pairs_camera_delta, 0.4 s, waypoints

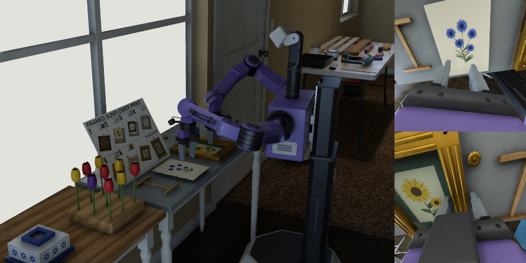R 80 42 2423, 0 94 34, 47 -30 83, 48. L -43 102 2070, -3 94 35, 74 -22 63, 45. Base. Camera 881, 0 -94 -34

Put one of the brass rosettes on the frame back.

R: position x=+0 y=+0 z=+0 rotation rx=-0.1 ry=+0.0 rz=+0.0 | L: position x=-52 y=-49 z=+151 rotation rx=+5.0 ry=-5.2 rz=+2.6 | base forward=+0 left=+0 turn_left=+0.0
